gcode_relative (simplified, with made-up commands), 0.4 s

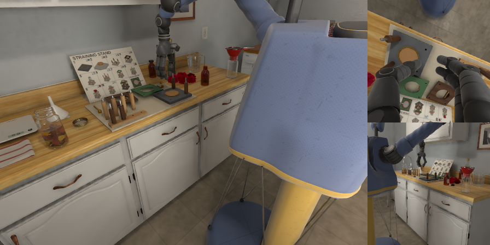R 626 -56 1100, 0 1 -100, -6 100 1, 36, tips 0 -30 176, 15 28 178, -15 29 178. Base. Camera -37 776 1426, 48 -71 -52, -84 -54 -2

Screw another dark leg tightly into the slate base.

G91 G1 X30.5 Y105.9 Z-10.3 A0.6 B0.1 C38.8 S36.5
